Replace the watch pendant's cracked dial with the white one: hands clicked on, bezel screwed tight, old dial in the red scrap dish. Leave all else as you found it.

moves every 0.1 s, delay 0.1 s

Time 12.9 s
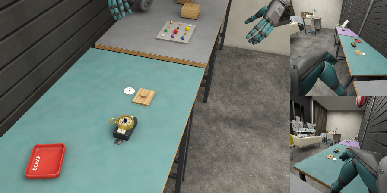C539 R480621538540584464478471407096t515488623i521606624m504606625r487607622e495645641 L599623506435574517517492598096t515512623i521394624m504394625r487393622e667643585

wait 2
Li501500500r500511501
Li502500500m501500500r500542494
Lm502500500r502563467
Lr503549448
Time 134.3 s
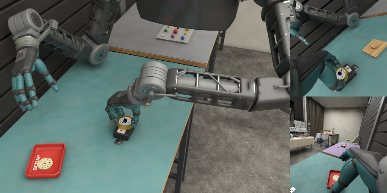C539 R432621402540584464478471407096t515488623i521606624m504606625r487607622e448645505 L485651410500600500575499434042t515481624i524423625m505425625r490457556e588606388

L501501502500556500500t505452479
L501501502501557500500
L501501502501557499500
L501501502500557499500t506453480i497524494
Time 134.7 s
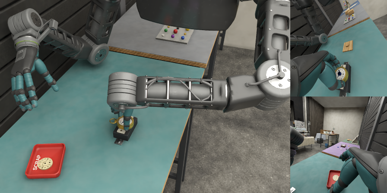C539 R432621402540584464478471407096t515488623i521606624m504606625r487607622e448645505 L484651410499600500501500400042t514481624i524424625m505425625r490457556e567602390

L501500502500557499500e453472508
L502500501500557499500
L502500501499557500500e465478511
L501500500499557500500t506454481i497523494m500522492
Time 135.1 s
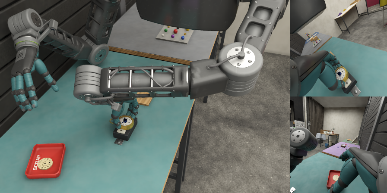C539 R432621402540584464478471407096t515488623i521606624m504606625r487607622e448645505 L484651411499600501426500433042t514482624i524424625m505425625r490457556e549592394

L502500499499553499500
L502500498499546499500
L501500497499531499500t499452479i499525493
L501500496499514499500t494451478i500526493
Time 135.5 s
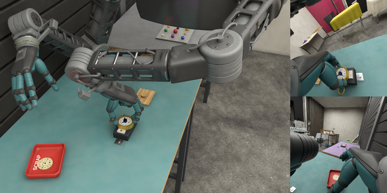C539 R432621403540584465478471407096t515488623i521606624m504606625r487607622e448645505 L484652412499600501400499499041t523481624i521423625m504428625r490457556e543587397

Lt495450477i500527492m502519492
hold
Lt494451478i499527493
Lt493452479
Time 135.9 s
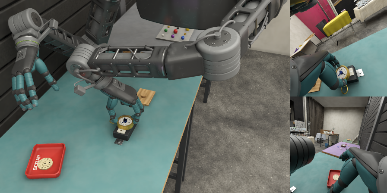C539 R432622403540584465478471407096t515488623i521606624m504606625r487607622e448645505 L484652412500600501400500504041t521481624i522423625m504428624r490457556e543587397

L501499493499502500500
hold
Lt492452479m502518493
Lt492458484i499523495m502516494
Lt495482496i500510499m501507498
Lt501501500i500499500m500499500
Lt501503500i500497500m500498500
Lt501503500i500495500m500496500
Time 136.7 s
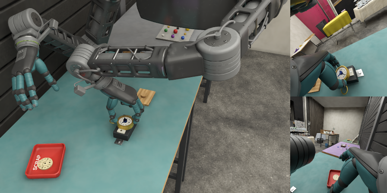C539 R432621403540584465478471407096t515488623i521606624m504606625r487607622e448645505 L485652411501600501400501505046t519485624i522421625m504425625r490457556e543587397

Lt499511499i501489500m501489500r500502504
Lt497510500i501494500m502488500r500503506
Lt496505500i501500500m502493500r500503507
Lt497503500i501499500m501495500r500501506
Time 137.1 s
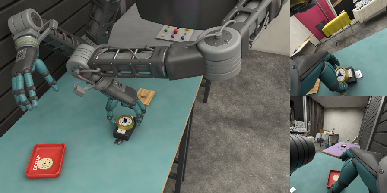C539 R432621402540584465478471407096t515488623i521606624m504606625r487607622e448645505 L485652411500600501400500506065t518494624i523413625m505414625r490459560e543586397

L500493500i501497500e499491498
L500483500t499502500e500484496
L503473501499496503500r500500501e506482491
L508468503498490506500e515484486
